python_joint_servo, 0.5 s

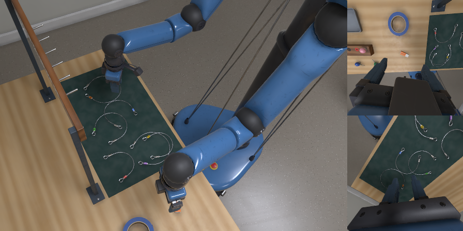R joints -16 26 73 0 -99 40, 571 -78 195, 0 0 -100, 41 91 0, 35. L joints 22 19 95 0 -114 -22, 505 388 259, 0 0 -100, 0 -100 0, 94. Torso joints 777. Base. Camera 671 603 1192, -24 -44 -87, -95 29 12
right.servo_j([-0.274, 0.450, 1.269, -0.002, -1.722, 0.697])
right.gripper.move(0.035)
left.servo_j([0.387, 0.331, 1.656, 0.000, -1.987, -0.387])
left.gripper.move(0.094)
torso.move(0.777)
base.move(0.000, 0.000, 0.000)

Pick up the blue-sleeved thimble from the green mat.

right.servo_j([-0.319, 0.350, 1.255, 0.001, -1.606, 1.104])
left.servo_j([0.386, 0.331, 1.655, 0.000, -1.987, -0.386])
